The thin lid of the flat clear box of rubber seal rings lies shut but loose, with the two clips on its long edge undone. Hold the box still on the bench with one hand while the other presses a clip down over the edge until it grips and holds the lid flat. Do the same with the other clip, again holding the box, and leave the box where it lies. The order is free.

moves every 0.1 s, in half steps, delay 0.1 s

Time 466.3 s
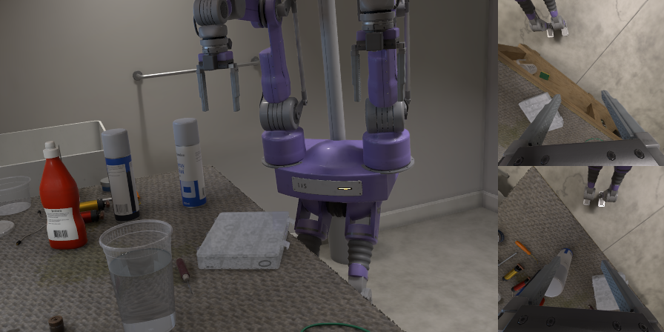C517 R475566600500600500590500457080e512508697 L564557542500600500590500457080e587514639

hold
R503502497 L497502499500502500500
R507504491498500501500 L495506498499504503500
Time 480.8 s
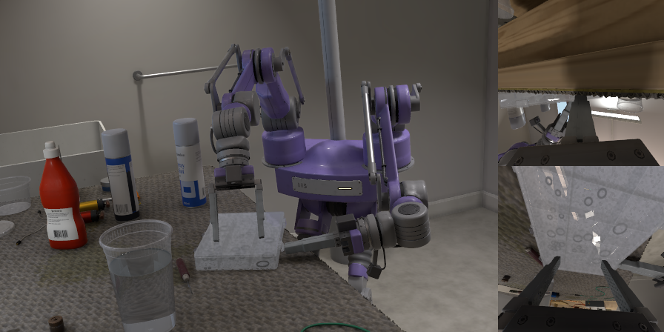C517 R484615506500584445600500500080e502544641 L507620501401514505495500400000e583570591

R506528500 L487506499
R508530499 L482504499500500500500
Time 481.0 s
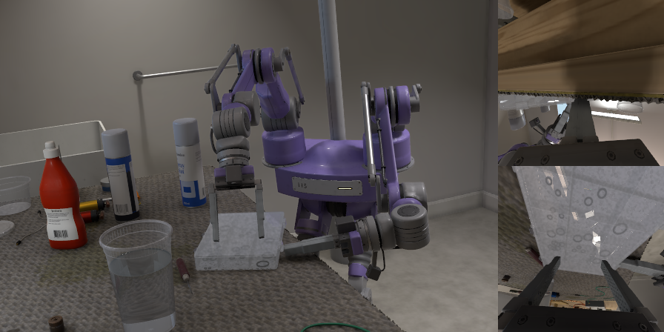C517 R484615506500583445600500500080e502544641 L506621501401514505495500400000e582571591

R510532498 L477506501
R514532498 L470506501
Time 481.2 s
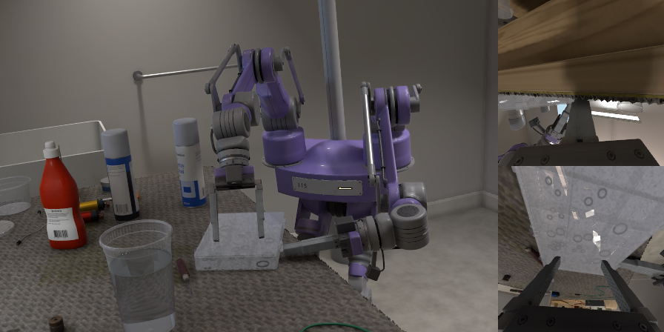C517 R484615506500583444600500500080e502544641 L506621501401514504496500400000e582571590

R516532498 L468506502
L468506500
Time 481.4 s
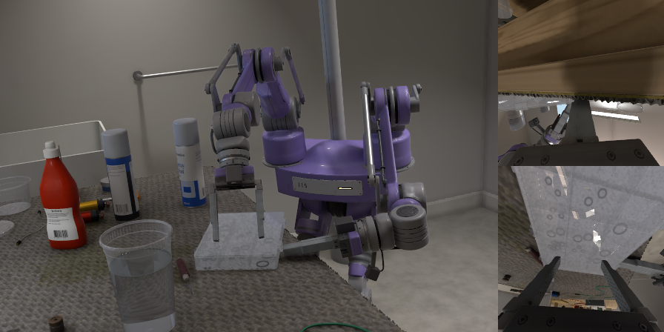C517 R484615506500583444600500500080e502544641 L506621501401514504496500400000e582571591

hold
hold
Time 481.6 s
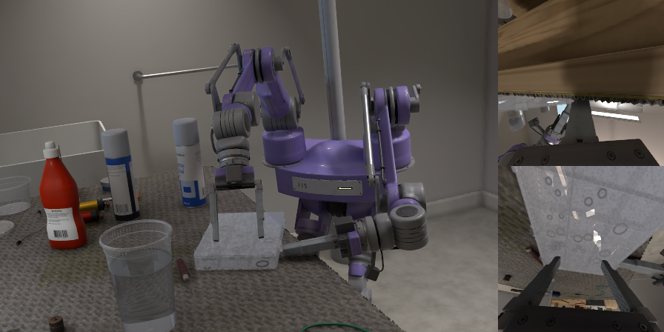C517 R484615506499583444600500499080e502544641 L506621501401514504496500400000e582571590

L464506502
R520532496 L460506501
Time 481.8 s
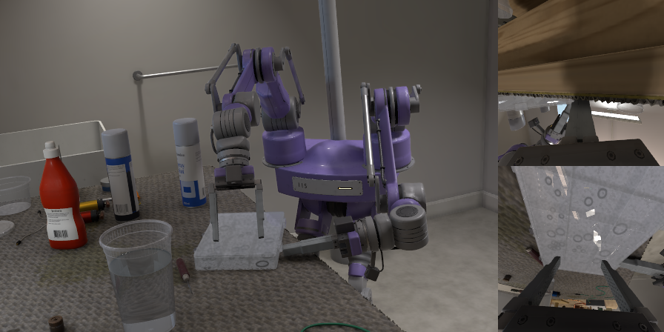C517 R484615506499583444600500499080e502544641 L506621501401514504496500400000e582571590

hold
L462506502
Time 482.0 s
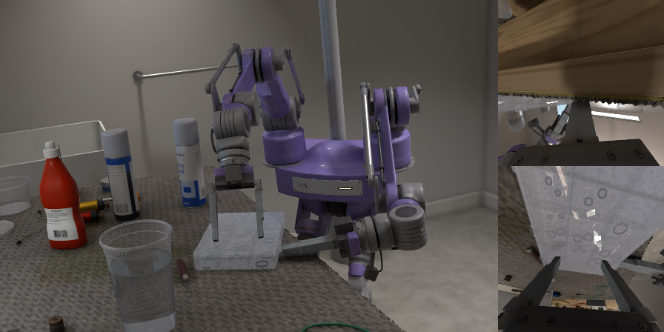C517 R484615506499583444600500499080e502544641 L505621501401514504496500400000e582571590

hold
hold
